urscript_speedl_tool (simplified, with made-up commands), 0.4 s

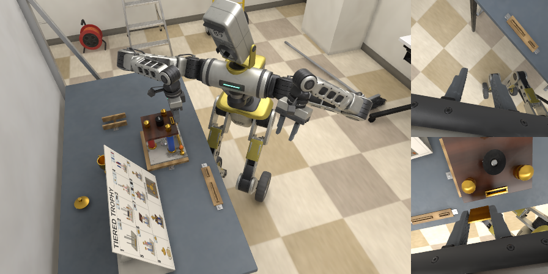R -157 892 959, 0 100 -1, -27 1 96, 35. L 255 813 766, -20 95 -22, -75 0 66, 42. Base. Camera 1106, -3 73 68, 100 4 0

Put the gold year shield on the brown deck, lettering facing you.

right: speedl(in_tool([0.038, 0.086, 0.031, 0.00, 0.00, 0.00]), a=5)
right: rq_move(198)
left: speedl(in_tool([0.000, 0.000, 0.000, 0.00, 0.00, 0.00]), a=5)
left: rq_move(158)
set_base([0.000, 0.000, 0.000])
